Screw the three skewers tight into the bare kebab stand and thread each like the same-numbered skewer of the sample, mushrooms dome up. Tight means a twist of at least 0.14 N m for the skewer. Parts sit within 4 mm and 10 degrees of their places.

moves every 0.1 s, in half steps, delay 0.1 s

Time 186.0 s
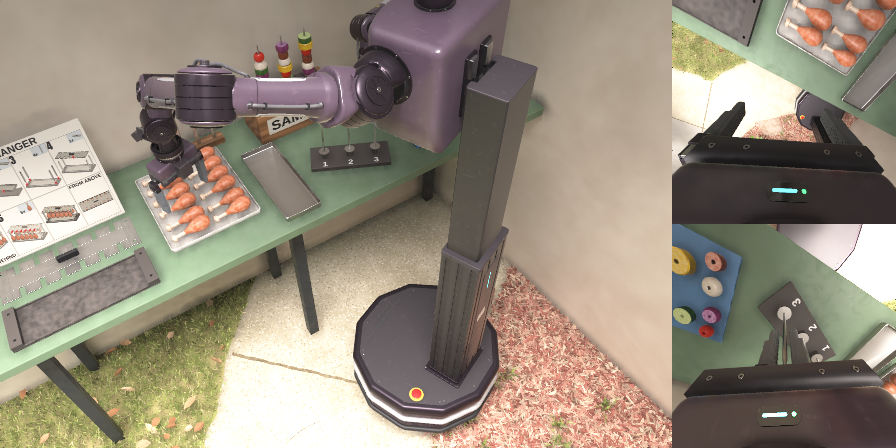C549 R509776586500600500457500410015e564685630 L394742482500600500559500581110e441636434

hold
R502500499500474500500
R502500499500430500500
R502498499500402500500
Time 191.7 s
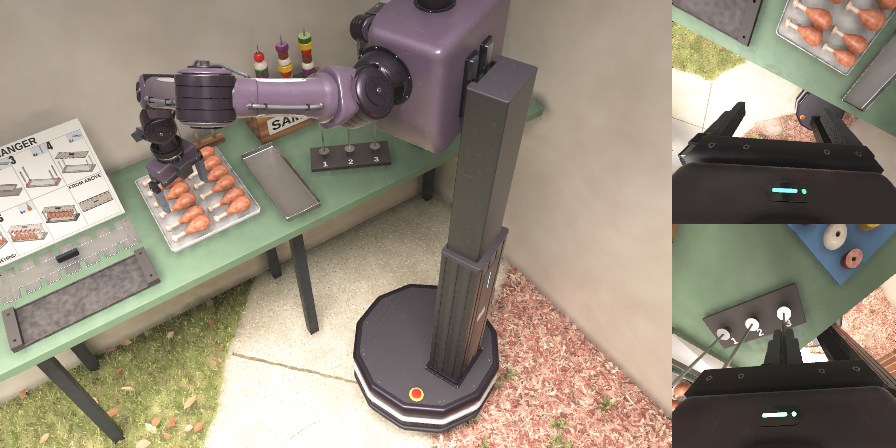C549 R509776585500600500596500472005e561680631 L394742482500600500559500581110e441636434

R503500503500608500500
R505500503500608500500
R505500503500608500500
R504500501500608500500e501510498
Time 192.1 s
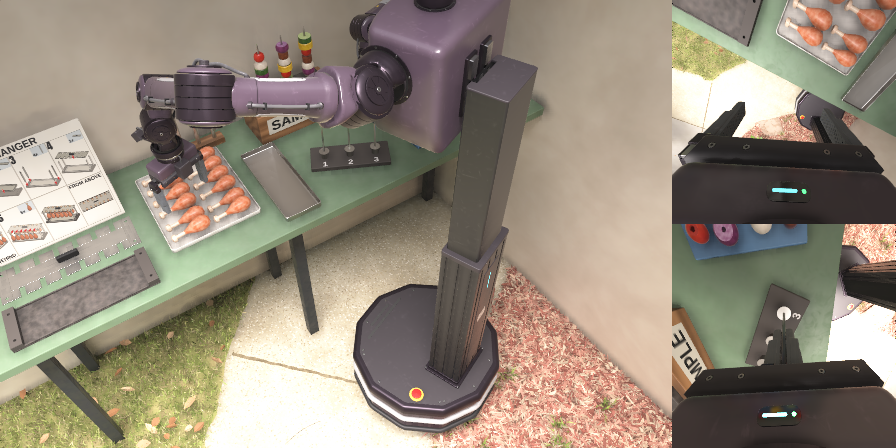C549 R509776585500600500544500410005e562682630 L394742482500600500559500581110e440636434

R504500501500608500500
R504500501500608500500
R504500501500584500500
R504500501500540500500
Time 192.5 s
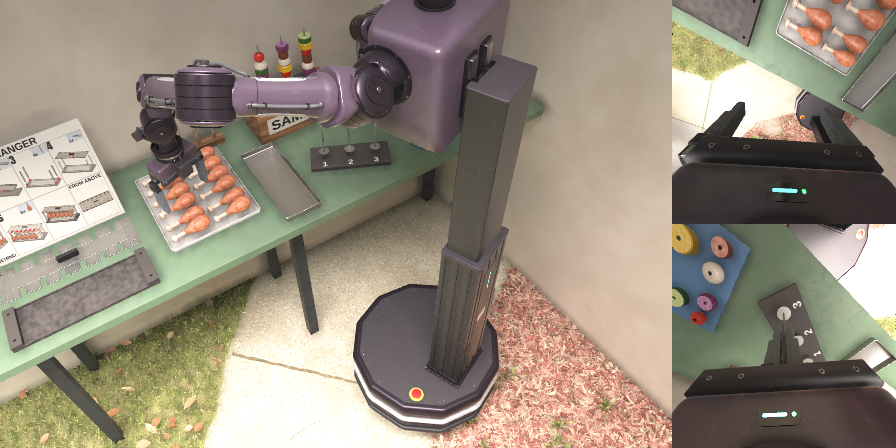C549 R509776586500600500466500406005e564685630 L394742482500600500559500580110e440636434

hold
hold
R504500501500498500510
R504500501500498500509
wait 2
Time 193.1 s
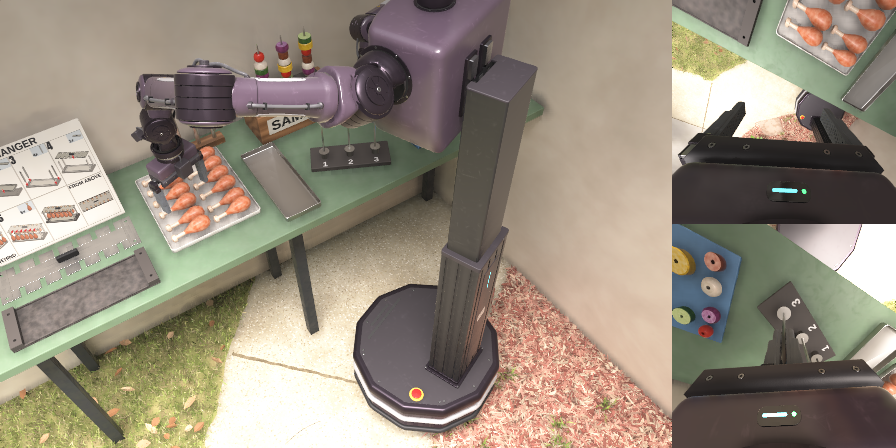C549 R509776586500600500457500410005e564686630 L394742482500600500559500581110e440636434

hold
hold
R502498499500492500500
R502498499500454500500e490490503
